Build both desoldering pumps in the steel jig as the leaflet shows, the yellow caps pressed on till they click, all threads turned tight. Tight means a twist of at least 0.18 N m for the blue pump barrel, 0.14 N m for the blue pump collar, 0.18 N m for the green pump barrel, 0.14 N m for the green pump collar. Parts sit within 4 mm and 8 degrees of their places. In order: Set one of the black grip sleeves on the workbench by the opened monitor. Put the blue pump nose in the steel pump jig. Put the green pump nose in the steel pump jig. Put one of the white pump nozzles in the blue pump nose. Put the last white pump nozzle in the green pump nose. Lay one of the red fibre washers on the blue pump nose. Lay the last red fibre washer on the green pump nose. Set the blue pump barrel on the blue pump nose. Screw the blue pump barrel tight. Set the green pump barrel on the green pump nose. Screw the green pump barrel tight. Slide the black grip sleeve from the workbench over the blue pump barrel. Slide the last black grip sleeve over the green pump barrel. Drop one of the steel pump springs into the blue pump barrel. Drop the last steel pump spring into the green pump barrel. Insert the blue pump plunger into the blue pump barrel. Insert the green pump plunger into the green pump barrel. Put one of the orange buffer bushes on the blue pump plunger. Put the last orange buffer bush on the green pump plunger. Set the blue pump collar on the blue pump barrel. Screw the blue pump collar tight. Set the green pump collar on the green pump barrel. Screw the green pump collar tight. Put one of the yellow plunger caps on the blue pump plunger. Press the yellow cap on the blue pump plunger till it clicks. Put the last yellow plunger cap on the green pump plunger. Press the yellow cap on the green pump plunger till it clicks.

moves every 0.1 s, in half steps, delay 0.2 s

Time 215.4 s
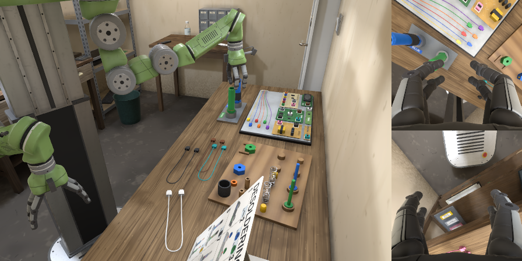C531 R396646389500600500578500562126t518426647i518574647m482574647r482426647e333605427 L541606517512599502516500401049t518533646i518467647m482467646r482533646e465572495

L478526391499514494500
L478524391499516494500
L478524391497516495500
L479524393497514495500
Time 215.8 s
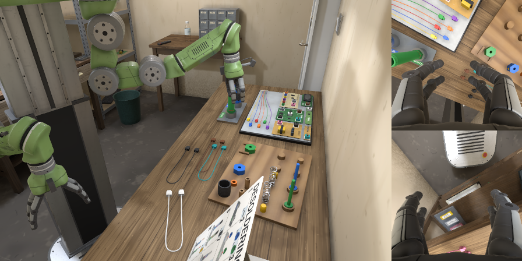C531 R396646388500600500578500562126t518426647i518574647m482574647r482426647e333605427 L537612493517599500505499400049t518533646i518467647m482467646r482533646e456579486

L479524393499514494500
L477524394499516494500
L477524394499516494500
L480524394499514494500
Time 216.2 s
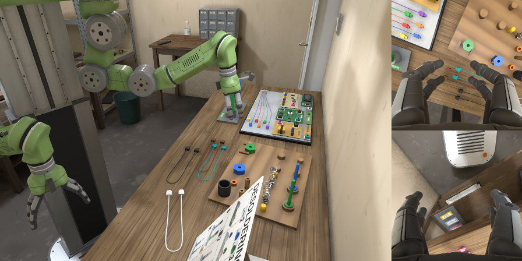C531 R396646388500600500578500562126t518426647i518574647m482574647r482426647e333605427 L533617470521598498494499400049t518533646i518467647m482467646r482533646e449585480

L480524394498514492500
L480524394496514493500
L479524393497516495500
L479522393499516494500
